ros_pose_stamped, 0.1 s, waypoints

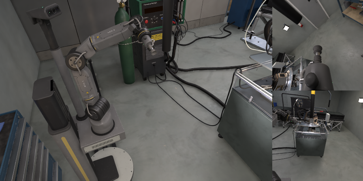R 347 -203 665, -2 -95 -30, -87 16 -47, 40. Camera 56 -799 1015, 24 73 -64, 93 -37 -7
pose: {position: {x: 0.3467, y: -0.2033, z: 0.6649}, orientation: {x: 0.399, y: -0.699, z: 0.508, w: 0.306}}
gripper: {position: 0.0400}

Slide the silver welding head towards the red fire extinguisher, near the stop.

pose: {position: {x: 0.3512, y: -0.2244, z: 0.7063}, orientation: {x: 0.372, y: -0.662, z: 0.558, w: 0.335}}
